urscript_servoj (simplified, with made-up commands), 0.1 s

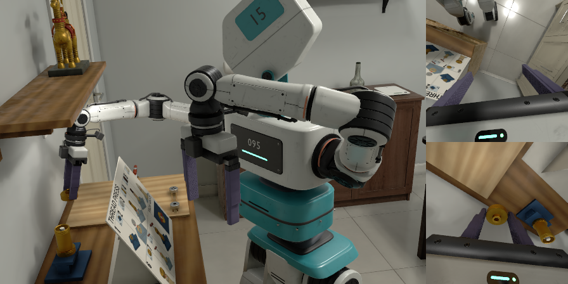R joints 93 80 -86 85 87 -82 9, 490 -542 157, 26 -2 -97, 6 100 0, 56. L joints 137 34 -107 94 -51 99 -123, 411 159 359, 0 0 -100, 0 100 0, 128. Torso joints 382. Base. Camera 892 840 810, -55 -76 -35, -80 60 -6
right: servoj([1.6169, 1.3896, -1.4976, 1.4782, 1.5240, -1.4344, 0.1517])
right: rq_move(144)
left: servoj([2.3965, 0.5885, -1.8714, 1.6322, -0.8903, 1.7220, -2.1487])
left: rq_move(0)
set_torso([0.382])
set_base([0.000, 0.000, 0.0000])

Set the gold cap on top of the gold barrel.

right: servoj([1.6135, 1.2900, -1.4685, 1.4787, 1.5398, -1.4572, 0.0943])
right: rq_move(164)
left: servoj([2.3967, 0.5903, -1.8713, 1.6336, -0.8901, 1.7215, -2.1488])
